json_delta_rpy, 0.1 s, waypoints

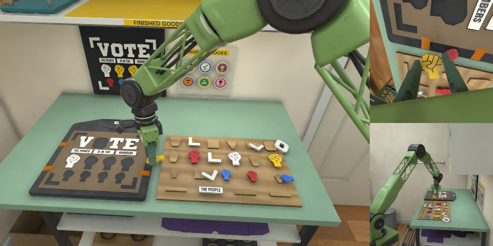R 882 44 57, -15 11 -98, 79 -58 -19, 43. Base. Camera 487 472 648, 42 -67 -61, -84 -54 2

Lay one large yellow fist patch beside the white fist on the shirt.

{"arm": {"position": {"x": 32.0, "y": 13.9, "z": -0.1}, "rotation": {"roll": -3.0, "pitch": -0.2, "yaw": -16.0}}, "base": {"forward": 0.1, "left": 0.1, "turn_left": -0.1}}
